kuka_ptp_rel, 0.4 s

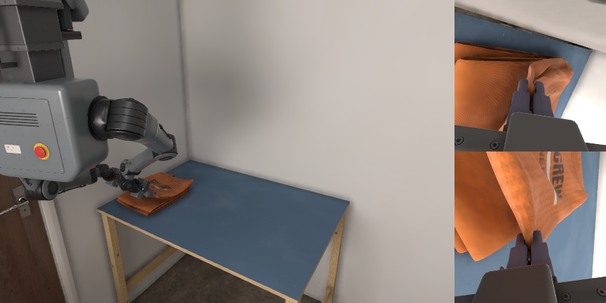R joints 58 0 -109 61 -41 -66 68, 552 -13 107, 69 -24 -68, 64 -23 74, 9. L joints 12 -3 4 69 -10 -34 83, 643 195 106, 72 -15 -68, 66 -14 74, 8. Torso joints 617. Base. Camera -723 -718 892, 91 21 -37, 22 -97 -1

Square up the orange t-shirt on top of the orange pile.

R: PTP_REL {A1 0.24, A2 1.24, A3 1.04, A4 3.79, A5 -1.76, A6 -3.49, A7 1.12}
R: GRIP(7.2)
L: PTP_REL {A1 -2.49, A2 -0.32, A3 -0.06, A4 4.83, A5 0.31, A6 -1.20, A7 0.03}
L: GRIP(6.8)
